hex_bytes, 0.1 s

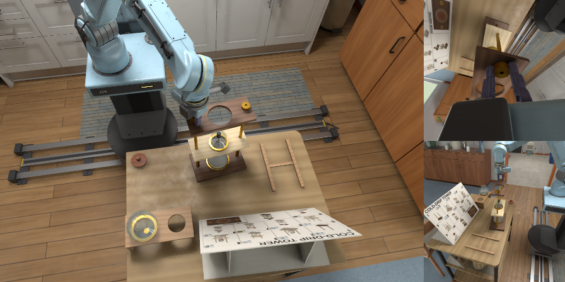R -40 676 457, 0 100 0, -71 0 70, 23. Base. Camera 1742, 0 87 50, 100 0 0

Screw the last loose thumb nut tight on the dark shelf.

81D8018008007FFAB1D06800800800
